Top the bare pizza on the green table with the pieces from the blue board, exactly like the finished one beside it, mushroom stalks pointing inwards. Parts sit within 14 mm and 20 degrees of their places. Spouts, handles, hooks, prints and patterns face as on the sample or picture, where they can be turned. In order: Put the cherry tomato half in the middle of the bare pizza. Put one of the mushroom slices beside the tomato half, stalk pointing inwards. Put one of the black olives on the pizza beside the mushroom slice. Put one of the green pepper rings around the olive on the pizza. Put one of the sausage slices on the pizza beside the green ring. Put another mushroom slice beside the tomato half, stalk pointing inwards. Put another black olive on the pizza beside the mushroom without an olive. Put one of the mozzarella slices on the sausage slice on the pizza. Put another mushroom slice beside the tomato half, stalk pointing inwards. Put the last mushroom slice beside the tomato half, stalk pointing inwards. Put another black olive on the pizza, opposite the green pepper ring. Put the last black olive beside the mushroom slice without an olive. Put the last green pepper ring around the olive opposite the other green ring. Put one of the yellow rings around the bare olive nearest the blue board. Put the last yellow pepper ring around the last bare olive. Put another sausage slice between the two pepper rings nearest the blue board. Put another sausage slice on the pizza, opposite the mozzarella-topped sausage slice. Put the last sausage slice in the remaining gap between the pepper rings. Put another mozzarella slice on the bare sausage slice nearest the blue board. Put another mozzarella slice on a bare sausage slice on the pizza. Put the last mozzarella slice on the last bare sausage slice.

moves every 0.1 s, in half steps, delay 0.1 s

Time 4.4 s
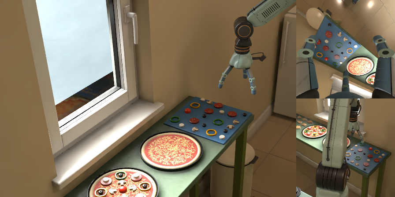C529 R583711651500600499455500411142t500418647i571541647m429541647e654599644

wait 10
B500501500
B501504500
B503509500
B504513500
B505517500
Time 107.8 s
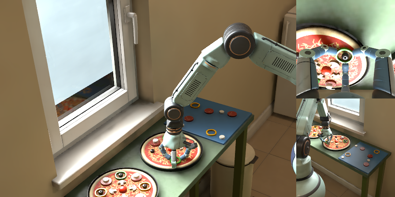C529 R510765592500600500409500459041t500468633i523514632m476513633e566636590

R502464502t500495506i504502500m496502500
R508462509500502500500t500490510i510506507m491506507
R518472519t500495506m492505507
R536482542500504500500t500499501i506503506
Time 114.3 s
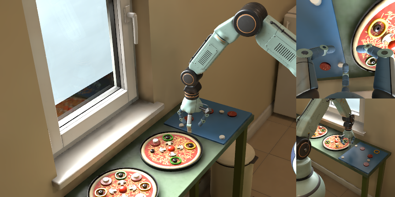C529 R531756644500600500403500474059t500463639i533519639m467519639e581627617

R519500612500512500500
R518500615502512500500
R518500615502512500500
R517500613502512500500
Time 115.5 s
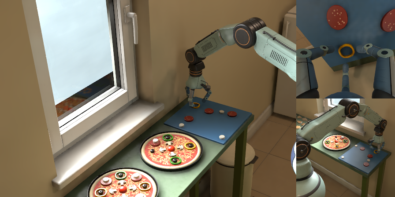C529 R540761701500600499400500495060t500462639i533519639m467519639e588651645

hold
R496520499502484500500t500504497i495498494m505497494
R495536497502472500500t500506494
R495532497500478500500t500505495i496498494m504498494
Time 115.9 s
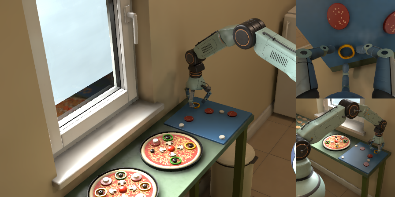C529 R540764701500600500401500487054t500464638i530517636m470517637e588652645

R498516500i496498497m504498497
R500508500i496497499m504498499
Rt500501499i496497500m504498500
Rt500498503i496497500m504497500
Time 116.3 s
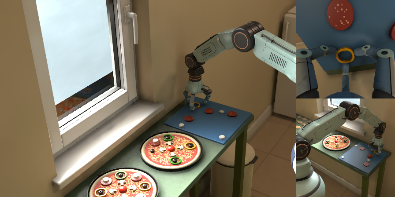C529 R539767701500600500402500481046t500467633i526515632m474515633e587655646

Rt500500502i499499499m502499499
Rt500503501i496498498m504498498
hold
Rt500504498i494498498m505497498
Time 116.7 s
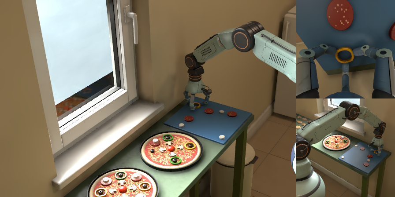C529 R539766701500600500402500481043t500467634i525513632m476514632e587655646

Rt500504498i495498498
R500500500
R500488500
R500476498
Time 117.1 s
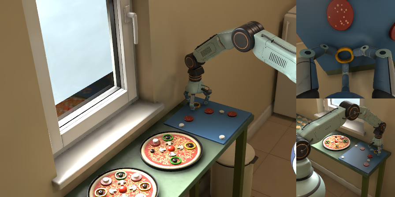C529 R539766700500600500402500481041t500468633i524513632m476513632e587655646

R492466481500496500500
R482462461500492500500
R469464431500488500500
R458472404500482500500
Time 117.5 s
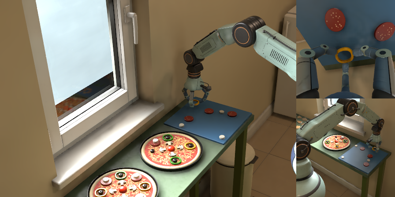C529 R537759695500600500403500477041t500468633i524513632m476513632e587649643

R451484393500480500500
R449494394500480500500
R448500398498480498500
R448500398498480498500
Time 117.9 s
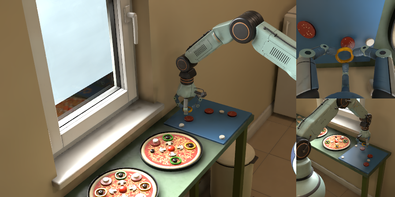C529 R527756672500600501407500463041t500468633i524513632m476513632e581640631

R446500398498480500500
R444500399500480500500
R441500403500480500500
R439500402498480500500
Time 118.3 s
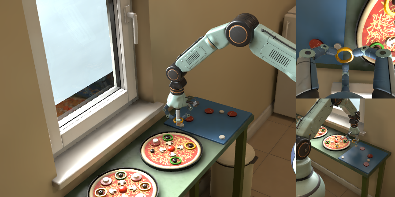C529 R516756653500600501413501451041t500468633i524513632m476513632e575638620

R439502402498480500500
R439500404500480500500
R436500406500480502500
R436502408498480500500
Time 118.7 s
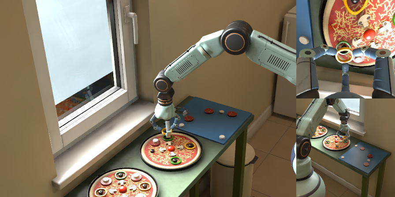C529 R501756629500600501423501437041t500468633i524513632m476513632e568641609

R437502416498482500500t500504498i497497499m505499498
R445506425500484500500
R462514448500488502500
R476524470498492502500
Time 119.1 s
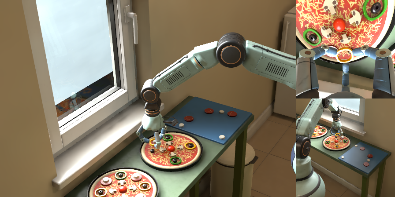C529 R489757611500600501431501427041t500469633i524513633m477514632e562648599

R490532488t500503499i495498498m503497498
R497534496
R500528500
R500518500
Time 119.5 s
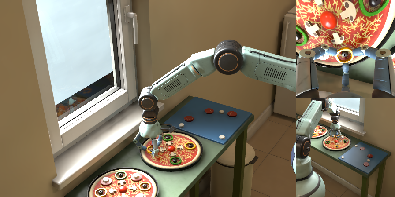C529 R487764609500600500433500426041t500469633i524513633m477514632e560654597

hold
R498502500
hold
hold
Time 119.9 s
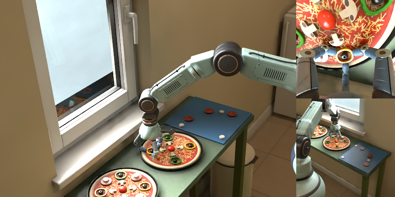C529 R487765609500600500433500426041t500469633i524513632m477514632e559656598

R500496500t500502499i497498499m503498499
R500490500t500501500i499499500m501499500
R500476500t500499501i501501500m499501500
R502462502t500497504i503502500m497502500
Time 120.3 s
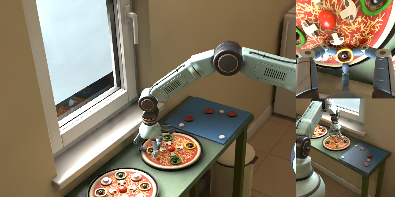C529 R487764609500600500433500426042t500468633i524513633m476514632e560655598

R510462508t500493508i504503501m496503502
R518472519i508505506m492504506
R534484540t500497502i506504506m494503506
R552490561t500501499
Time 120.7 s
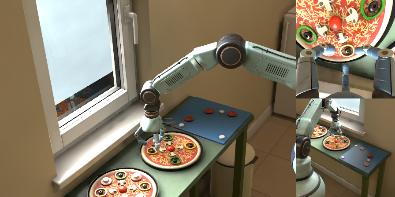C529 R489757612499600500433499426055t500462641i530517636m470517636e562649598

R570496578t500501498
R577500587
R580502591t500500499
R582500590502500498500i499500500
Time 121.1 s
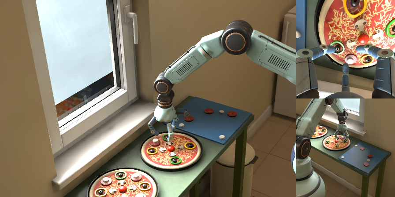C529 R504756629499600500433499426058t500463639i533519639m468518639e568640607

R582500592
R581500593
R580500591
R580498591
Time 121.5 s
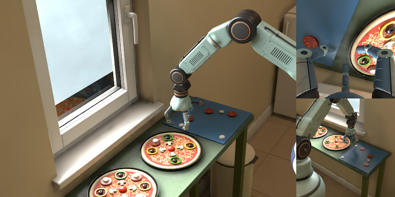C529 R522756649499600500433500426058t500463638i532519639m468518639e576634617

R580500589
R580500589
R582500590
R580502589
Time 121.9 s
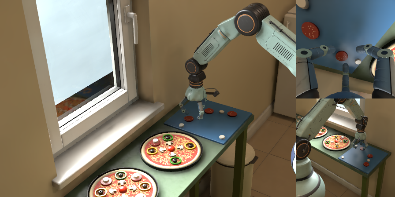C529 R539756668499600500433500426058t500463638i532519639m468518639e585631628

R570510580
R557518567
R541520545
R523518526
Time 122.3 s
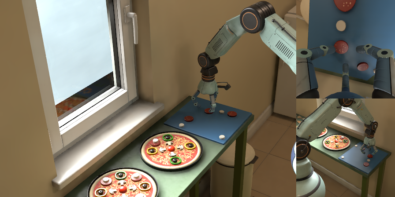C529 R554759684499600500433499426058t500463638i532519639m468518639e592633637

R510510510
hold
R500500500
hold
R500504500t500502498i496497494m504498494
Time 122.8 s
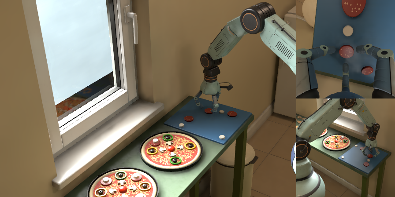C529 R556761687500600500433500426058t500463638i532519639m468518639e593635640

R497520496t500505494
R495534495t500504495i496498495m504498495
R495530497i496498498m504498498
R498518500t500501499i496498499m504497499
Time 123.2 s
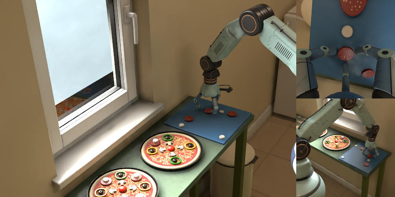C529 R555765686500600500433500426048t500467634i528516633m472516633e592637641

Rt500501500i495497500m504497500
Rt500503500i496497500m504497500
Rt500503500i500499500m500501500
Rt500503500i501500500m500501500
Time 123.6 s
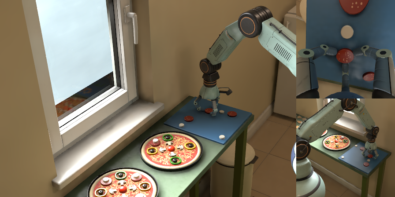C529 R555767686500600500433500426042t500469633i524514633m476513633e591639641

R500502500t500499500i498499499m503499499
Rt500501499i494497497m506496497
Rm506496497
Rt500503498i493497498m506497498
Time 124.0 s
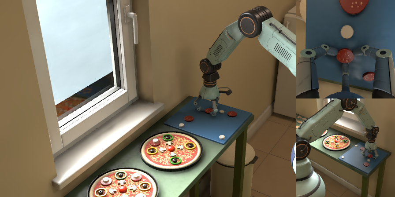C529 R555767686500600500433500426040t500470633i524513632m476513632e591639641

R500498500
R500488500
R498474498500498500500
R489464484500490500500
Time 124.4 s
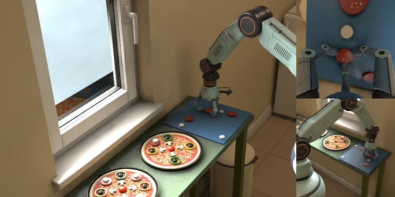C529 R555766686500600500433500426039t500470632i523513632m477512633e591638641

R479462463500480500500
R462466436500466498500
R447472414500454498500
R441486403498446500500
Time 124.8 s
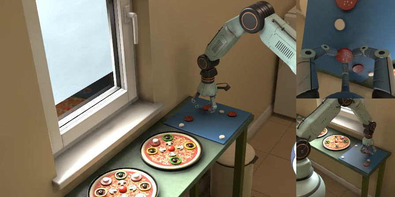C529 R550758678500600501445500416038t500470632i523513632m477512633e591631635

R441496403498446500500
R440500406500446500500
R439500404500446500500
R441500403500446500500
